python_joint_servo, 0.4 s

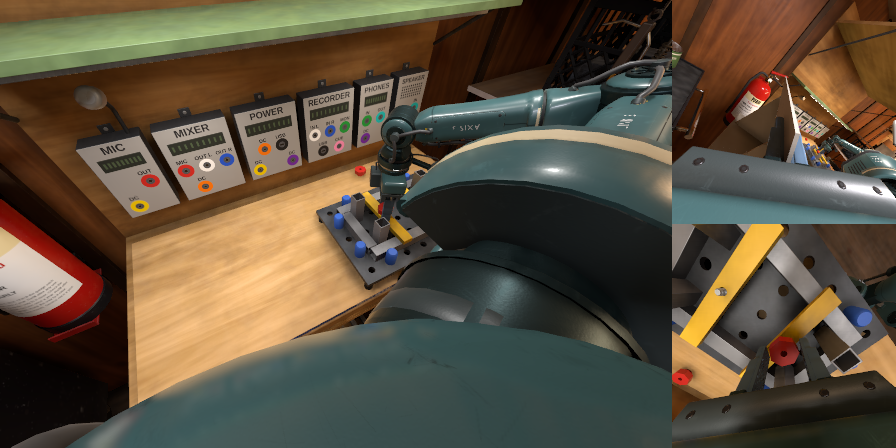R joints 77 101 -96 116 -96 72 159, 290 -476 104, 0 0 -100, -61 79 0, 43. L joints 49 124 -77 88 26 83 98, 293 539 408, 70 -71 -1, -62 -62 48, 3. Torso joints 465. Base. Head -49 48. Camera 81 -59 551, 44 -50 -74, -75 -66 0
right.servo_j([1.343, 1.761, -1.679, 2.031, -1.682, 1.256, 2.769])
right.gripper.move(0.043)
left.servo_j([0.863, 2.163, -1.349, 1.530, 0.448, 1.457, 1.719])
left.gripper.move(0.003)
torso.move(0.465)
base.move(0.000, 0.000, 0.000)
head.move(-0.850, 0.840)

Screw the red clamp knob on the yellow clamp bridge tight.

right.servo_j([1.347, 1.763, -1.683, 2.032, -1.683, 1.257, 1.846])
left.servo_j([0.868, 2.161, -1.355, 1.531, 0.458, 1.460, 1.718])
left.gripper.move(0.000)
